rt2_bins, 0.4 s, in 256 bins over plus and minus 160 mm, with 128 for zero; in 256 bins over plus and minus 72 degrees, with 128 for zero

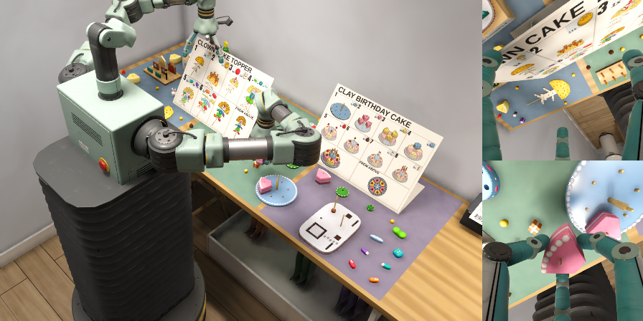R 445 -223 881, 0 1 -100, -93 -38 0, 37, tips 0 -26 146, 24 14 146, -23 13 146. L 577 206 1061, 0 0 -100, 0 -100 0, 142, tips 0 82 147, 71 -41 147, -71 -41 147. Base. Camera -530 -994 2018, 54 49 -68, 69 -72 4

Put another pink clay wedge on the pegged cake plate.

0 142 89 131 129 128 119 215 128 128 128 128 128 128 128 128 128 128 128 128 128 128 128 0 128 128 128 128 128 128 128 128 128 128 128 128
